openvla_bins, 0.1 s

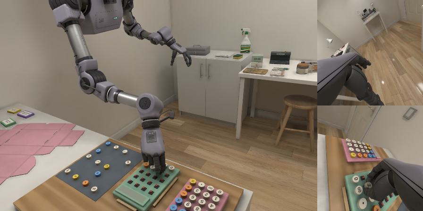R 5 214 786, 8 90 42, 9 41 -91, 14, tips 15 31 124, 22 60 125, 5 60 125, -12 43 55, -28 40 51. L 141 -271 1476, 8 90 42, -91 -10 39, 96, tips 15 12 123, 26 -105 124, 5 -106 125, -16 -106 122, -40 -102 103. Base. Camera 588, -8 -90 -42

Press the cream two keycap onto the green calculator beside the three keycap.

128 130 129 128 128 128 1 128 128 128 128 128 128 128 128 128 128 128 128 128 128 128 128 128 128 128 128 128 255 128 128 128 128 128 128 128 128 128 128 128 128 128 128 128 128 128 128
